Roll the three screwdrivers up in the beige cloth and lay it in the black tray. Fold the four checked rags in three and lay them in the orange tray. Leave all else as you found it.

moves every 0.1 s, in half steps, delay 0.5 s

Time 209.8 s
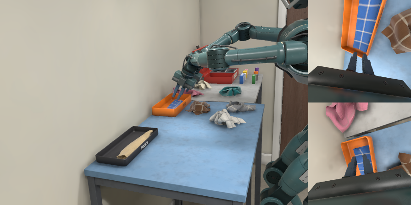C516 R536599663464587534581547465020e622525668 L522599615457588519581547465020e558540531

L500500500
R506500501493498501500 L504500502499500498503
R513496503481494502500 L512504506496502495500
R521492506471492503500 L522506508495502494500
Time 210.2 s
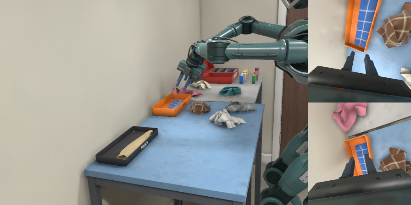C516 R541588659464587534581548465030e626518670 L527588612457588519581547465030e557534527

R526488507468490502500 L525506508497502493500
R530488509470490504500 L526508507495502491504
R532486510468490505500e558512540 L528508509495502491500
R533484512468490505500e560510536 L530508512495502491500
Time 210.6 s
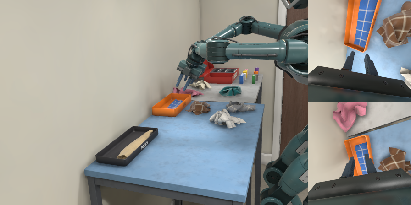C516 R541588659464587533581547465030e626518671 L527588612457589518581547465033e557534528

R533482509470488504500e556516531 L529508510497502493500
R533484506468488502500 L529510510495504494504
R535488508468490502500 L529510513495504491500
R535488508468492505500 L527512514495502491500
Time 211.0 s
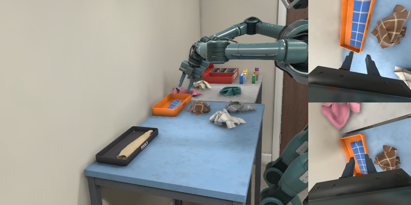C516 R546586661460591511583541461030e637521680 L532590614463591516583541462037e558534530

R534488503468496505500 L524512514
R534490501468498505500 L524514514496502495500
R537490501468500505500 L525516515498502494500
R538490503467502504500 L525518518498500494503
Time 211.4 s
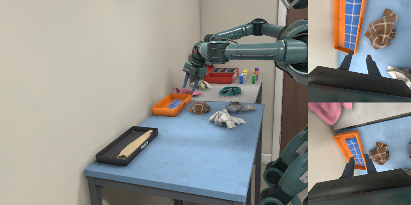C516 R554583663457589487585535459030e650524687 L539591616468594514584535459041e559535534

R540488501467502504500 L525520521498500494500
R541488500468502505500 L525520521496502495500e512502524
R541488500468502505500 L524522519497502497500
R540490498467502504500 L522522521499502496500
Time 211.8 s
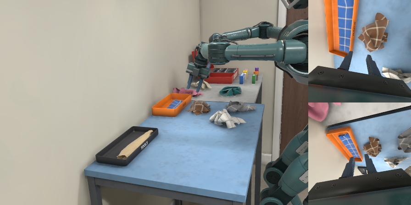C516 R561580664454582465585528455030e661530691 L544594619473596511585529457041e560536538

R536490499468500505500 L521520519498502494500
R533490499468500505500 L521520516498502494500
R530490499468502505500 L520518515498500494500
R526488497465502505500 L516514513499500496500
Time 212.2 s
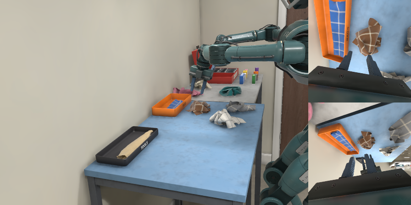C516 R570578665451569447583520448030e671535693 L549598623477597509586525456044e562538543

R522490498465502505500 L512512511497502497500
R513492500475502505500 L509508508497502497500
R506496501488500502500
L500500500
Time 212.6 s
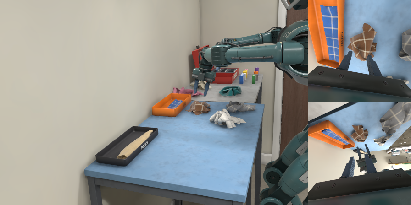C516 R578576664448553433582510444030e680539693 L554603627481598508586521454044e565541548

hold
hold
hold
hold
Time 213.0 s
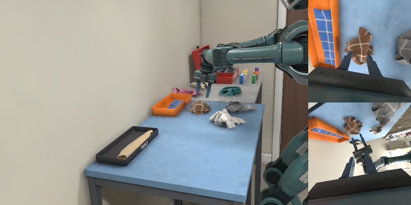C516 R582574664445535424581501442030e685541693 L557605630484598506587517453044e567543551

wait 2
L503514500
L506530501
L506542501
L506544501
L506538501
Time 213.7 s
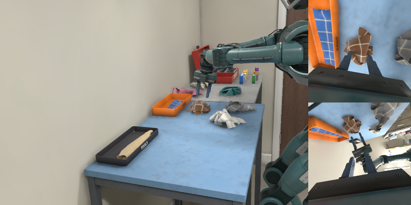C516 R582574664446534423581500442030e685541693 L557605630484598506587517453044e567543551

L506530501
L503518500
hold
hold
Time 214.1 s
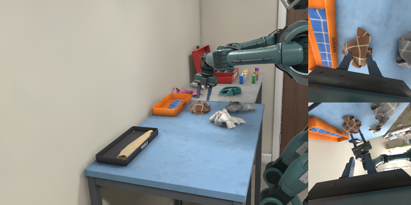C516 R582574664446534423581500442030e685541693 L558611630484598506587517453044e568546552

L500500500502500499489
hold
hold
L502500499500500500497
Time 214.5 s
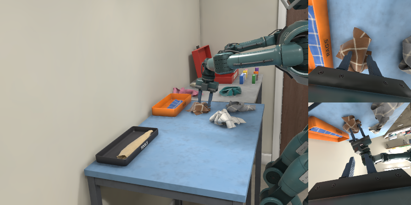C516 R582573664446534423581500442030e685541693 L559617630484598506587517453044e568549552

L500500500500500500490
hold
L500500500500500500510
hold
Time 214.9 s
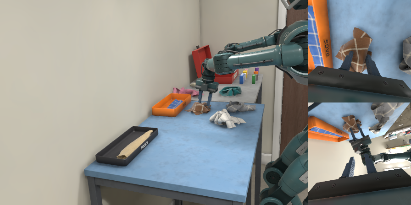C516 R582574664446534423581500442030e685541693 L559617630484598507587517453034e568550552

hold
hold
L500500500500500500487
hold
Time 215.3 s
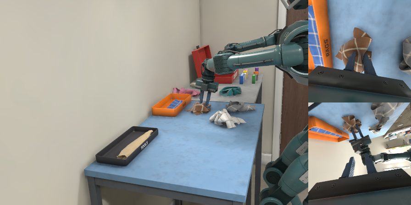C516 R582574664446534423581500442030e685541693 L559617630484599507587517453023e568550552

hold
hold
hold
hold
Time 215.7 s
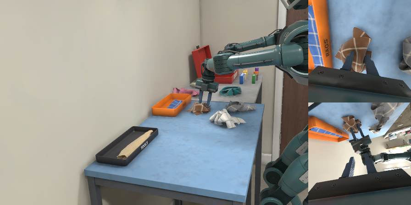C516 R582574664446534423581500442030e685541693 L559617630484599507587517453033e568550552

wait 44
L500500500500500500490
hold
hold
L500500500500500500497
hold
L500500500500500500504
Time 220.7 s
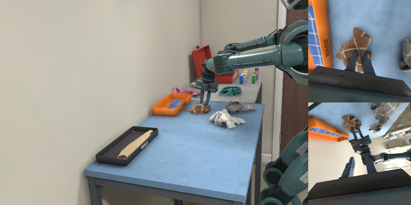C516 R582574664446534423581500442030e685541693 L559617630484598507587517453020e568550552

L500500500500500500495
hold
hold
hold
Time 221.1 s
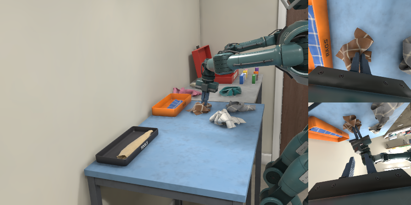C516 R582574664446534423581500442030e685541693 L559617630484598507587517453005e568550552

hold
hold
L500474497
L501448494
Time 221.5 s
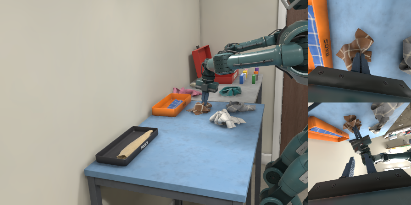C516 R582574664446534423581500442030e685541693 L559617630484598507587517453002e568550552

R502500499 L501430492e488456492
L501426489
L500420487498500501500
L500418487
R500500500498500501500 L499420486
R499500498497500503500 L499424483
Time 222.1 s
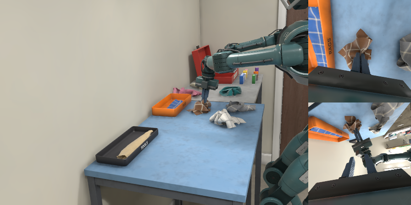C516 R582574664446534423581500442030e685541693 L559612629484598507587517453002e567547551

R497500497495500504500 L498428481
R498498494494498505500 L498428478e494460479
R498498491494498505500 L497428474500500503500e494456477
R498500488494498505500 L496428473e494458471
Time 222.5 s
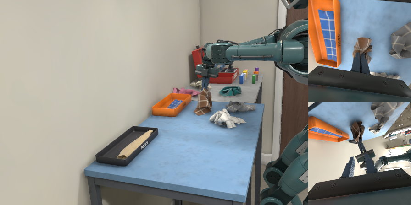C516 R582574664446534423581500442030e685541693 L559595627484598507587518453002e565537548

R496500485493500503500 L494430471
R495502484493500503500 L493430469500500500500
R495502481494498505500 L495430468501500502500
R495500478492498506500 L493430467
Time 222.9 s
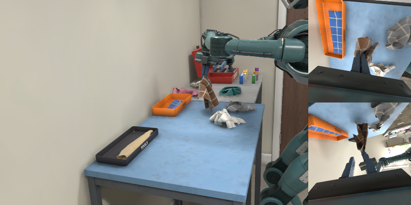C516 R582573663445530422582500443030e684542693 L559579623484598507587518453002e563529544

R494498477492498506500 L492432468
R493498475494498505500 L492436468501502502500
R488498466491498505500 L491434466e503464475
R484496451489498506500 L492432465e509452472
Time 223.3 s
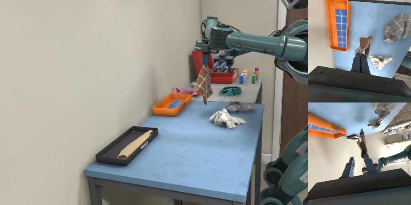C516 R581574661445525420582500443030e684543693 L557564617482598507586519453002e562521539

R476492432489496506500 L491432464e513446471
R471490420489496506500 L491434464e516446469
R473490422488496507500 L489444468e515452475
R477492436489498509500 L493456475e512466480
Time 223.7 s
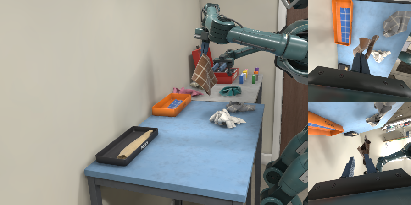C516 R580574656445518418583500444030e682544693 L556549610481598508586520453002e562515533

R487496464 L496476485
R496498488498500501500 L499492496
L500500500498500501500
hold
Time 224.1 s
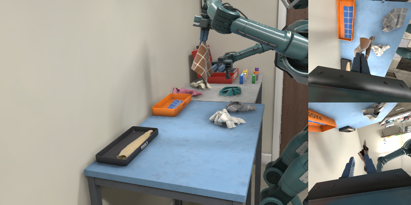C516 R575572642447509416585500447030e676547692 L554535602481598508586521453002e564504526

hold
hold
hold
hold
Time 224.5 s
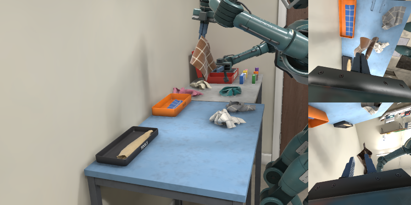C516 R572571633448503415585500448030e672550692 L553529598481598508586521453002e565500523

hold
hold
hold
hold
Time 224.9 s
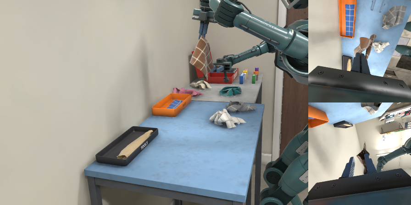C516 R572571633448503415585500448030e672550692 L553529599481598508586521453002e566500523

hold
hold
hold
hold
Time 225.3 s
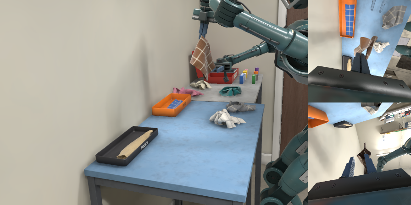C516 R572571633448503415585500448030e672550692 L553529599481598508586521453002e566500523

hold
hold
hold
hold
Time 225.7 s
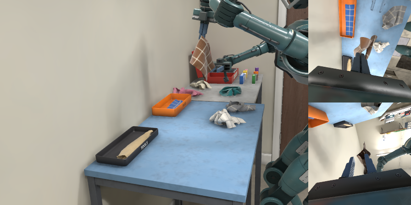C516 R572571633448503415585500448030e672550692 L553529599481598508586521453002e566500523

hold
hold
hold
hold
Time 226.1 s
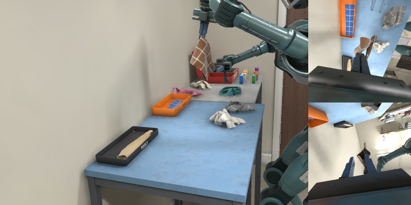C516 R572571633448503415585500448030e672550692 L553529599481598508586521453002e566500523

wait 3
R495496481491500505500 L500490500
R488490460484498508500 L500478500e511480501
R484488446480498511500 L500470500e518470500
R482486443480498511500e464532488 L500468500e518474503
R481488438480498511500e462536485 L500466500e513482507
R480488437480498511500e461542480 L500466500e512484508
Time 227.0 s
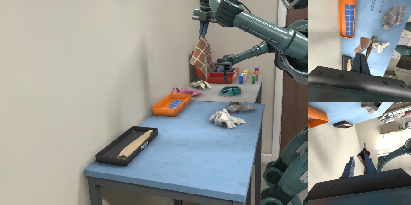C516 R572571633448503415585500448030e672550692 L553529599481598508586521453002e566500523

R482488440479498512500e464546475 L500468500e515478506
R484488446479500512500 L500470500e521472504
R487488456480500511500 L500474500e517478505
R491490466483498511500 L500480500
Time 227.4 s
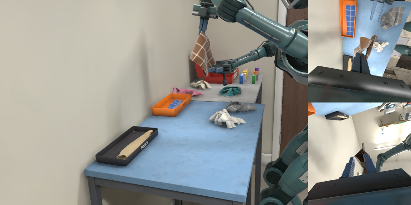C516 R569569623449489415586500449030e666556690 L553523599481598508586521453002e569495524

R495494484489498506500 L500490500
R498500494496500501500
hold
hold
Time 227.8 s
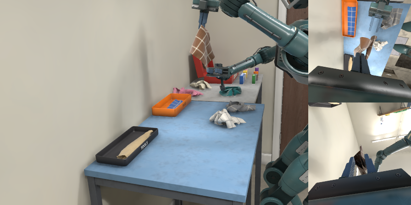C516 R565566610452472417587500450030e658566685 L553516599481598508586521453002e572491525

hold
hold
hold
hold
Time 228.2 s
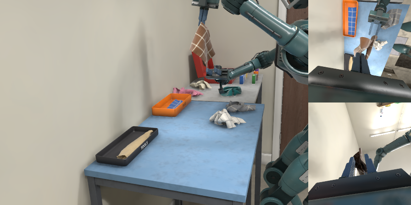C516 R563565606454463419587499451030e655571681 L553514599481598508586521453002e573489526

hold
R494496487495502504500
R486490473492502506500
R481488464489502506500
R480484462489504506500
R480484460491504505500
R480482460492504506500
R478478461492504506500
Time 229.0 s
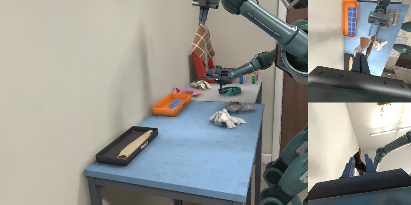C516 R562564604454460420587500450030e655572680 L553514599480598508586521453002e573489526

R477478462491502505500
R478476466493502503500
R483480473493502503500
R490488485
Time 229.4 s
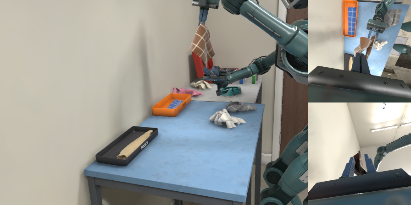C516 R558561596455453424586500449030e649578674 L553514599480598508586521453002e573489526

hold
hold
R501500502500500500470
hold
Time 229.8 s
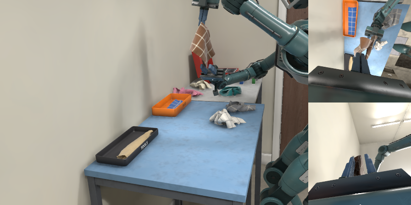C516 R553556588455447428585500447030e642582667 L553514599480598508586521453002e573489526

hold
hold
hold
hold
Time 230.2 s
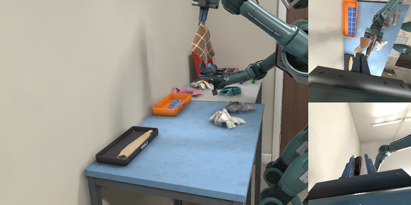C516 R553555587455445429585500447030e641583665 L553514599480598508586521453002e573489526

hold
hold
R503494500512500493500 L487500484505502496500
R507486505524500485500 L475500469511502491500
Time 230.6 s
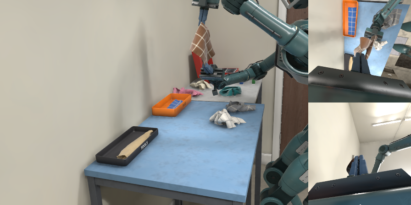C516 R553555587455445429585500447003e641583665 L553514599480598508586521453002e573489526

R509480508530498483500 L466500455512504490500
R510480510532498482500 L462500451512504490500
R512478511530498480500 L461500449512504490500
R510476512530498480500 L461500452511504491500e488516450
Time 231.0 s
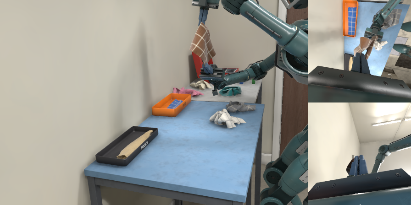C516 R553555587455446429585500447002e641583665 L552514598481598508586521453002e573489526

R509476511529498482500 L466500458511504491500
R508476509529498482500 L472498469511504491500
R505476509529494482500 L477502478511504491500
R503474510528492480500 L479508484509504492500
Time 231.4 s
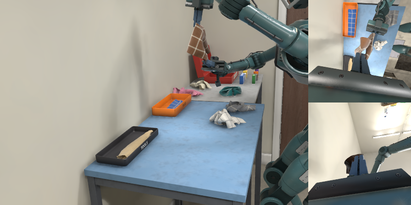C516 R555551589450469419585501447002e643570676 L545514589488598517586519452002e569493516

R502472512528490480500 L480516485508504491500
R503468510528490480500 L483518485510504490500
R503466510528490480500 L484524487511504491500
R500466510528492480500 L484526490511504491500
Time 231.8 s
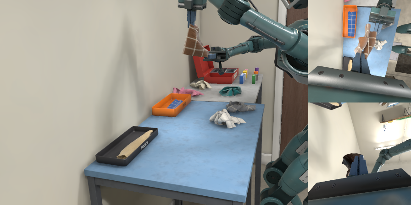C516 R557545591448493415586500448002e643547684 L538514581496597526586517451002e566497507

R499468511528492480500 L485530491509504492500
R500468513526492479500 L485530491509504492500
R502470512526490479500 L488530492510506490500
R500472510528490480500 L489528493510506490500
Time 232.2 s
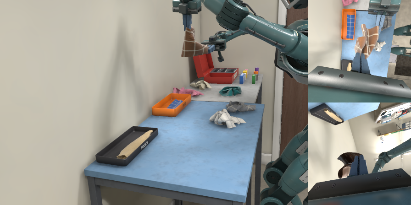C516 R557539593455518412589497454002e643519683 L534517578503594533585514450002e564502503

R500476510528490480500 L491526495511504491500
R502478509528490480500e483466454 L492522496509504492500e497516487
R503484507526492481500e480480462 L495518497508504491500
R503488507523492481500e478488466 L494512499508504491530
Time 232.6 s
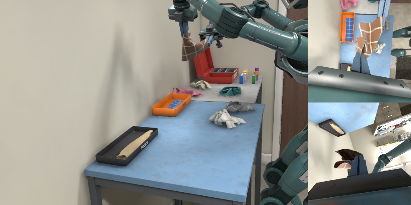C516 R557532596465541416590492458002e644498674 L531523576510591539585513448002e562508499

R502494506516494487500e484494480 L496508498506502495500
L499502498
hold
hold
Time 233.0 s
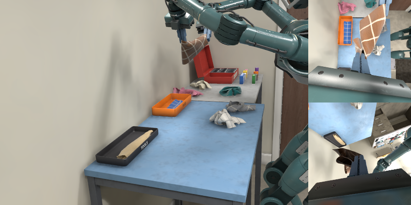C516 R558527597478561424592486463002e641487663 L529528575517587545584511446002e560513496

hold
hold
hold
hold
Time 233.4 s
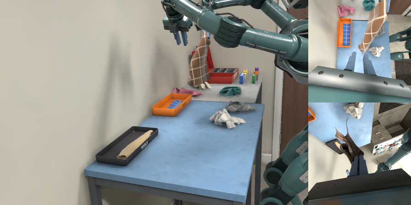C516 R558526598485570430592483464003e638485658 L529530574521585548583510446027e560515495

hold
R500498503508488501500 L502510493506500492500
R498496504518478503500 L504518486513498487500
R497494503523474507500 L504526479516496485500
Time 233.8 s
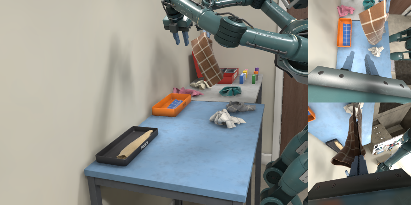C516 R558526598485569430592483464002e638485658 L529530575521585548583510446032e560515495

R498492504523472507500 L505528475516494485500
R498490507523472507500 L507530474516494485500
R496492508525474505500 L506532472516496485500
R495492507525474505500 L505532475517496486500
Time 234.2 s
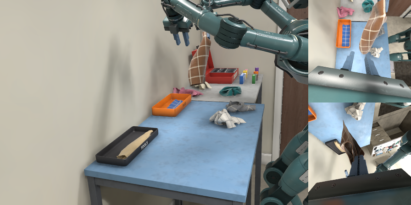C516 R558526599488572432594485468002e637485657 L529531574524583551584509446032e560516494

R495492507522472505500 L508532478517496486500
R498494507522472505500 L512532480516496485500
R498494507523472507500 L512530483516494485500
R499494506522472508500 L514530489517494486500
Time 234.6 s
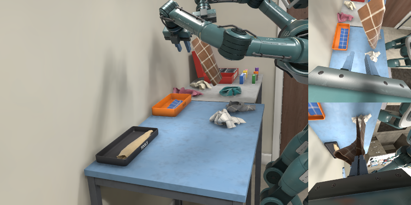C516 R558524600497583444599494486002e632484650 L530537569530573561587505451032e561524485

R500496503519472508500 L516530495517496489500
R500498503518470509500 L519530498516496492500
R498500501516470510500 L519530498518496493500e522518467
R498498501516470510500 L519532495518494493500
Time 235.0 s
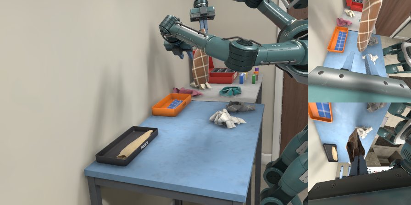C516 R557523601503592460600499505002e627484642 L532544564535562570589502454032e563532476

R498498501516470510500 L521532494518494493500
R500498500519468510500 L522532495516496492500
R499498498519470510500 L520530496516496492500
R499498498516470510500 L519530495518494493500
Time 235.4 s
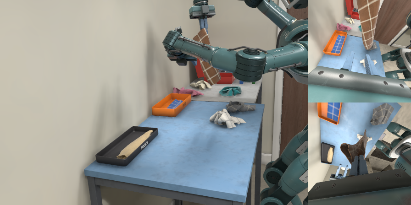C516 R557522602504596473597502524002e625483636 L535550563537551578590500457032e567538468

R497498500515470509500e509488482 L519528495518494493500
R497498500518468509500 L517524496518496493500
R497498500518470509500 L513520497518496493500e519522485
R498500501516470510500 L510516497516494492500e517528489
